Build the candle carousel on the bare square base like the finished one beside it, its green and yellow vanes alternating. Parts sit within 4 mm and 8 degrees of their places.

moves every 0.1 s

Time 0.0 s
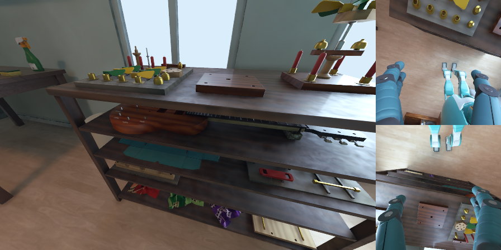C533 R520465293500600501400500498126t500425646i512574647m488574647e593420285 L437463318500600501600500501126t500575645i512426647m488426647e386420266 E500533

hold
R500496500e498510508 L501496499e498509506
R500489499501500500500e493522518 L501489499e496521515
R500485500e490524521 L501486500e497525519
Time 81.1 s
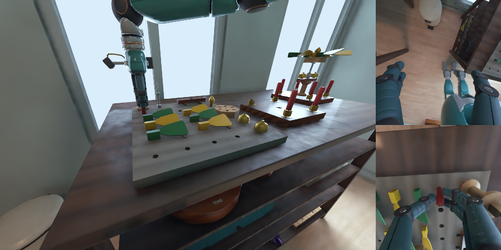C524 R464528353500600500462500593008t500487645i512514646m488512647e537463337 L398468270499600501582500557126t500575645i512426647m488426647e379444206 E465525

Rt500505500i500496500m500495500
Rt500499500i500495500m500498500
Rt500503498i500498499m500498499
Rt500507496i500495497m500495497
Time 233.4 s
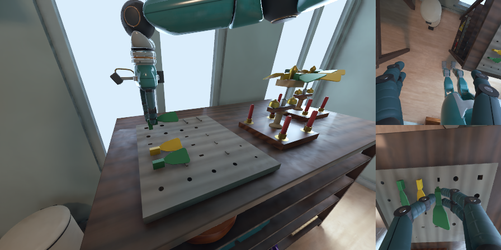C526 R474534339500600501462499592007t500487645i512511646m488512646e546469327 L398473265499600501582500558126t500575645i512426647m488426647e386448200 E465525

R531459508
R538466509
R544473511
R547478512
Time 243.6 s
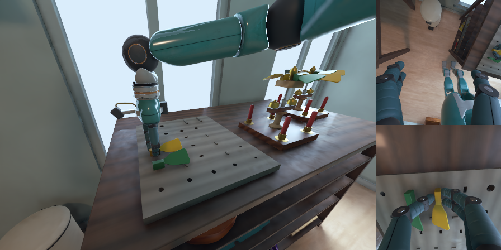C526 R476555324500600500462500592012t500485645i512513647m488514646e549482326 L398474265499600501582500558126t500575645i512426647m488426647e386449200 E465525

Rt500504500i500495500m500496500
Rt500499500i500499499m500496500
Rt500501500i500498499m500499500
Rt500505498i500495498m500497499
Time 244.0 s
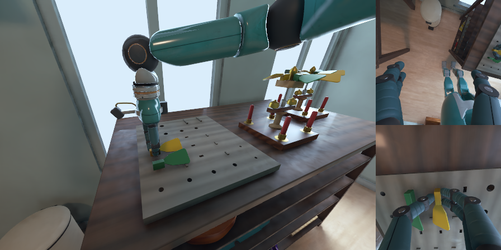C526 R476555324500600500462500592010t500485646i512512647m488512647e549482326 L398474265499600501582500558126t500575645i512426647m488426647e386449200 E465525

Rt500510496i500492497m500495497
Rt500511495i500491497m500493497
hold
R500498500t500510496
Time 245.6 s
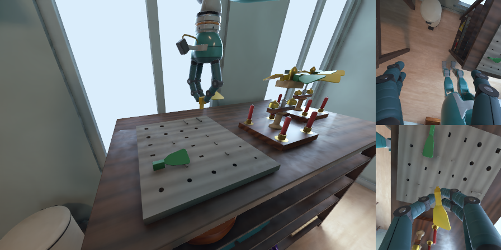C525 R513518342500600500433499574007t500487645i512511646m488512646e583459324 L397473267499600501582500557126t500575645i512426647m488426647e385448201 E465525

R547479521500487500500
R547478521500486500500
R548479520500486499500
R548479521500486499500
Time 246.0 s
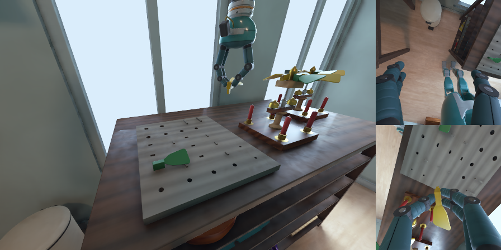C525 R533509351500600500420500559007t500487645i512511646m488512646e598453316 L397473267499600501582500557126t500575645i512426647m488426647e385448201 E465525

R548479521500486500500
R548479521500487500500
R547478521500487500500
R547478521500487500500
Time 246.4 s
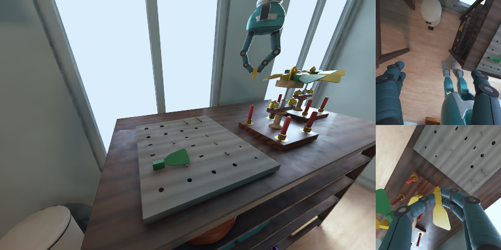C525 R554499360499600500410499543007t500487645i512511646m488512646e607449309 L397473267499600501582500557126t500575645i512426647m488426647e385448201 E465525

R547479521501487500500
R547479521501487499500
R548480521500488499500
R548483521500489500500
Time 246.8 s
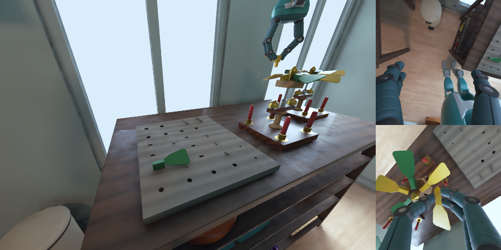C525 R575491369500600500403500526007t500487645i512511646m488512646e611447305 L397473267499600501582500557126t500575645i512426647m488426647e385448201 E465525

R547495521501490500500
R543509519501491499500
R528520512500494499500
R512523505
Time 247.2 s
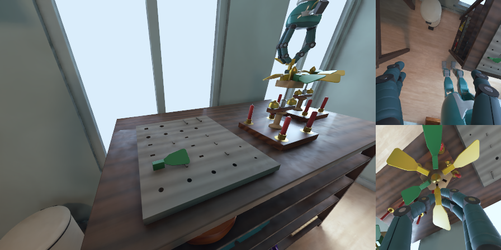C525 R590495376500600500401500515007t500487645i512511646m488512646e611448305 L397473267499600501582500557126t500575645i512426647m488426647e385448201 E465525

R502515501
R500505500
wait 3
Ri500492497m500492497
hold
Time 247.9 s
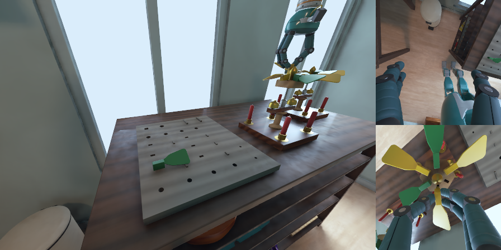C525 R591498376500600500401500515007t500487645i512511646m488512646e612448304 L397473267499600501582500557126t500575645i512426647m488426647e385448201 E465525

hold
hold
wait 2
R500505500500502501500
R500510501500503501500
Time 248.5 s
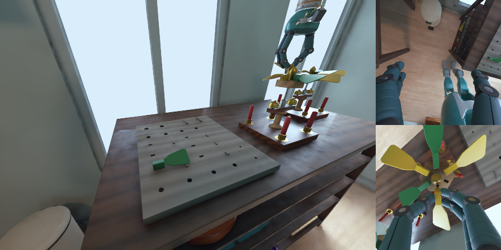C525 R591498376499600500401499516007t500487645i512511647m488512646e612448304 L397473267499600501582500557126t500575645i512426647m488426647e385448201 E465525

R501510501
R500507500500501500500
R500505500
R500504500
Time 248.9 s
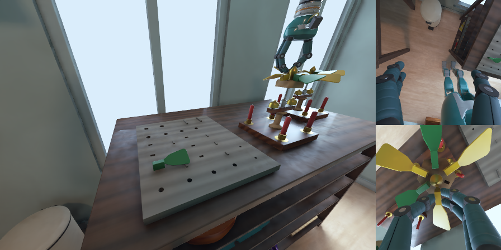C525 R591502376499600500402499518007t500487645i512511647m488512646e612449304 L397473267499600501582500557126t500575645i512426647m488426647e385448201 E465525

R499505500
R499505500
R500503500
hold
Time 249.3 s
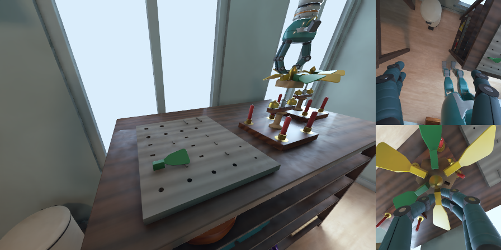C525 R591504376499600500402499518007t500487645i512511647m488512646e612449304 L397473267499600501582500557126t500575645i512426647m488426647e385448201 E465525

hold
hold
R500500500
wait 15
R500503500t500507497i500494498m500494498
R500506500t500502499i500498499m500498499
R500505500t500499500i500501500m500501500
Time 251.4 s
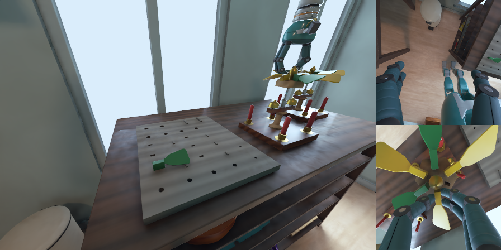C525 R591505376499600500402499518008t500487645i512511647m488512646e612449304 L397473267499600501582500557126t500575645i512426647m488426647e385448201 E465525

R500503500t500498500i500502500m500502500
R500502500t500497500i500503500m500504500
Rt500496500i500504500m500504500
Rt500495500i500507500m500505500
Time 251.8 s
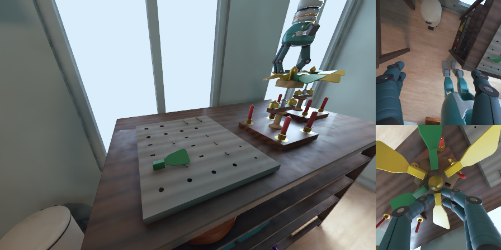C525 R591506376499600500402499518014t500483645i512514647m488515646e612449304 L397473267499600501582500557126t500575645i512426647m488426647e385448201 E465525

hold
R500498500t500496500i500505500m500504500
R500489500i500503500
R498478499
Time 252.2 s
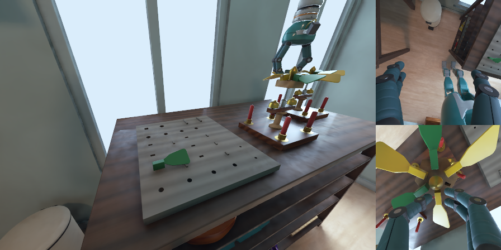C525 R591504376499600500402499518024t500479645i512520647m488520646e612449304 L397473267499600501582500557126t500575645i512426647m488426647e385448201 E465525

R489467493500502501500
R478464487500505501500
R466476479500508502500
R457493474500509502500
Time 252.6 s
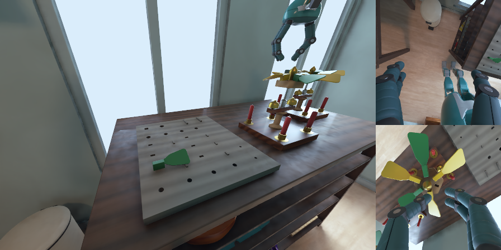C525 R582491371497600501403497525026t500478645i512521647m488520646e613446303 L397473267499600501582500557126t500575645i512426647m488426647e385448201 E465525

R455507472499510503500
R454514472499511503500
R454517472500513504500
R454517473500513504500
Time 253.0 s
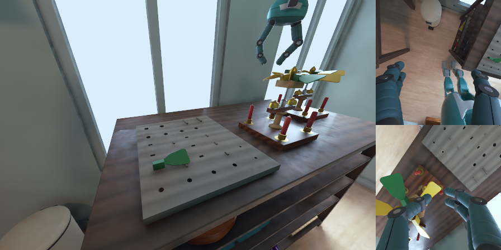C525 R561496359493600502409493540026t500478645i512521647m488521646e614445301 L397473267499600501582500557126t500575645i512426647m488426647e385448201 E465525

R455517473499513504500
R454517472499513504500e492501508
R454517473499513504500
R455516473499514504500
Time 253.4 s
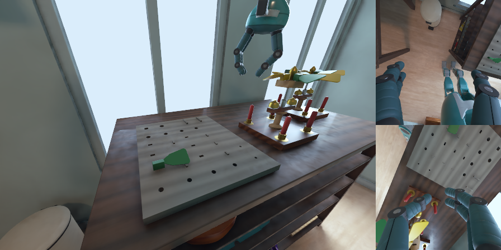C526 R542504346488599503418489557026t500478645i512521647m488521646e612447303 L398474265499600501582500558126t500575645i512426647m488426647e386449200 E465525

R455518473498514504500
R455517473498514505500
R455517473499514504500
R454517473499513504500
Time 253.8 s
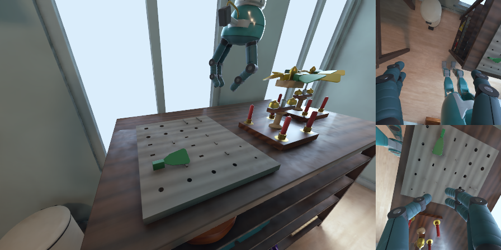C526 R523512334483599504433486573026t500478645i512521647m488521646e604452311 L398474265499600501582500558126t500575645i512426647m488426647e386449200 E465525

R454516473498513504500
R455517473498513504500e467513521
R455518473498512504500
R456520473498512504500
